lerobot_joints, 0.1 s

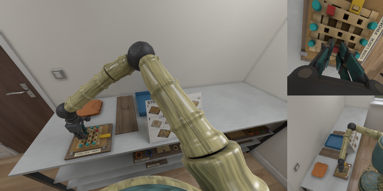R joints 116 -7 58 96 -61 -55 0, 591 277 902, -2 0 -100, -100 8 2, 17. Torso joints 638. Base. Camera 134 -23 1501, 77 -21 -60, -27 -96 0
{"j1.pos": 116.1, "j2.pos": -7.3, "j3.pos": 57.5, "j4.pos": 95.8, "j5.pos": -61.1, "j6.pos": -55.1, "j7.pos": 0.2, "grip.pos": 16, "t1.pos": 637.8, "forward.pos": 0.0, "left.pos": 0.0, "turn_left.pos": 0.0}

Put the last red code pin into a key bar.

{"j1.pos": 117.0, "j2.pos": -6.3, "j3.pos": 58.9, "j4.pos": 96.3, "j5.pos": -60.7, "j6.pos": -56.5, "j7.pos": 0.0, "grip.pos": 20, "t1.pos": 636.3, "forward.pos": 0.0, "left.pos": 0.0, "turn_left.pos": 0.0}
